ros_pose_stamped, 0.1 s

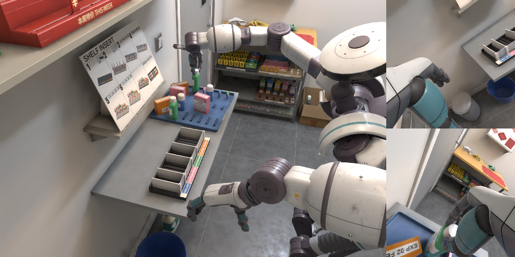R 871 -553 158, 1 0 -100, 0 -100 0, 24, tips 22 36 152, 30 79 154, 5 82 154. L 439 505 262, 0 0 -100, -100 0 0, 119, tips 22 14 152, 30 -130 154, 6 -130 154. Base. Camera 342 1014 972, 26 -75 -61, -95 -33 0
right_pose: {position: {x: 0.8710, y: -0.5529, z: 0.1581}, orientation: {x: -1.000, y: 0.000, z: -0.003, w: 0.002}}
right_gripper: {position: 0.0239}
right_thumb: {thumb_x: 0.0218, thumb_y: 0.0358, thumb_z: 0.1524}
right_index: {index_x: 0.0305, index_y: 0.0786, index_z: 0.1538}
right_middle: {middle_x: 0.0052, middle_y: 0.0816, middle_z: 0.1542}
left_pose: {position: {x: 0.4393, y: 0.5053, z: 0.2621}, orientation: {x: 0.707, y: -0.707, z: 0.000, w: 0.001}}
left_gripper: {position: 0.1190}
left_thumb: {thumb_x: 0.0215, thumb_y: 0.0137, thumb_z: 0.1519}
left_index: {index_x: 0.0299, index_y: -0.1297, index_z: 0.1536}
left_middle: {middle_x: 0.0058, middle_y: -0.1302, middle_z: 0.1545}
base: {forward: 0.0000, left: 0.0000, turn_left: 0.000}

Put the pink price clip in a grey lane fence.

right_pose: {position: {x: 0.8689, y: -0.5480, z: 0.1880}, orientation: {x: -0.999, y: -0.054, z: -0.003, w: 0.002}}
right_gripper: {position: 0.0091}
right_thumb: {thumb_x: 0.0228, thumb_y: 0.0533, thumb_z: 0.1479}
right_index: {index_x: 0.0292, index_y: 0.0681, index_z: 0.1511}
right_middle: {middle_x: 0.0064, middle_y: 0.0746, middle_z: 0.1522}
left_pose: {position: {x: 0.4385, y: 0.5057, z: 0.2621}, orientation: {x: 0.707, y: -0.707, z: 0.000, w: 0.001}}
base: {forward: 0.0000, left: -0.0001, turn_left: 0.000}
